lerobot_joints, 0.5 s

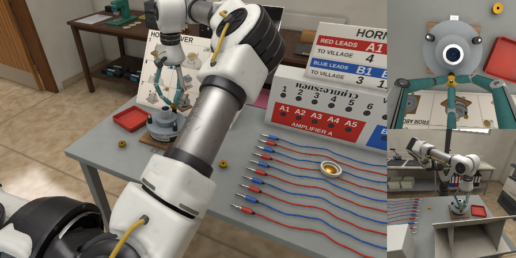R joints 142 16 -126 67 -49 84 161, 679 -32 932, 0 0 -100, 55 83 0, 14, tips 0 -14 199, 12 7 199, -11 7 199. Torso joints 154. Base. Camera 0 -333 1385, 75 25 -61, 32 -95 0
{"j1.pos": 141.6, "j2.pos": 15.9, "j3.pos": -126.1, "j4.pos": 67.3, "j5.pos": -49.2, "j6.pos": 83.7, "j7.pos": 161.4, "grip.pos": 8, "thumb_x.pos": 0.0, "thumb_y.pos": -13.8, "thumb_z.pos": 199.3, "index_x.pos": 11.9, "index_y.pos": 7.0, "index_z.pos": 199.3, "middle_x.pos": -11.3, "middle_y.pos": 6.8, "middle_z.pos": 199.3, "t1.pos": 154.5, "forward.pos": 0.0, "left.pos": 0.0, "turn_left.pos": 0.0}

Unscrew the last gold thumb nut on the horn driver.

{"j1.pos": 138.4, "j2.pos": 17.1, "j3.pos": -120.7, "j4.pos": 66.8, "j5.pos": -54.2, "j6.pos": 86.1, "j7.pos": 119.6, "grip.pos": 7, "thumb_x.pos": 0.0, "thumb_y.pos": -12.7, "thumb_z.pos": 199.3, "index_x.pos": 10.7, "index_y.pos": 5.9, "index_z.pos": 199.3, "middle_x.pos": -11.0, "middle_y.pos": 6.9, "middle_z.pos": 199.8, "t1.pos": 153.5, "forward.pos": -0.1, "left.pos": -0.1, "turn_left.pos": 0.0}
